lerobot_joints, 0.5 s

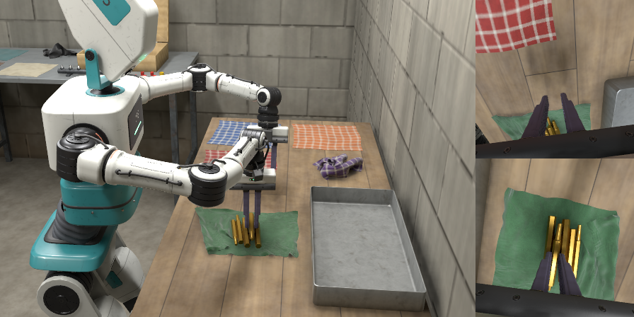R joints 82 13 -88 86 83 -89 -18, 461 -12 31, 0 0 -100, -100 0 0, 16. L joints 88 45 -89 88 100 -81 -53, 509 187 77, -3 -25 -97, 100 -9 0, 28. Torso joints 333. Base. Camera 432 -1441 876, -1 91 -41, 100 1 0
{"right_j1.pos": 82.1, "right_j2.pos": 13.4, "right_j3.pos": -88.4, "right_j4.pos": 86.2, "right_j5.pos": 82.5, "right_j6.pos": -89.1, "right_j7.pos": -17.5, "right_grip.pos": 12, "left_j1.pos": 88.1, "left_j2.pos": 44.7, "left_j3.pos": -89.2, "left_j4.pos": 88.3, "left_j5.pos": 100.5, "left_j6.pos": -80.5, "left_j7.pos": -52.7, "left_grip.pos": 22, "t1.pos": 333.5, "forward.pos": 0.0, "left.pos": 0.0, "turn_left.pos": 0.0}

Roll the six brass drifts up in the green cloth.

{"right_j1.pos": 82.1, "right_j2.pos": 13.4, "right_j3.pos": -88.4, "right_j4.pos": 86.2, "right_j5.pos": 82.5, "right_j6.pos": -89.1, "right_j7.pos": -17.7, "right_grip.pos": 24, "left_j1.pos": 88.1, "left_j2.pos": 44.7, "left_j3.pos": -89.2, "left_j4.pos": 88.3, "left_j5.pos": 100.5, "left_j6.pos": -80.5, "left_j7.pos": -52.7, "left_grip.pos": 22, "t1.pos": 333.6, "forward.pos": -0.1, "left.pos": 0.0, "turn_left.pos": 0.0}
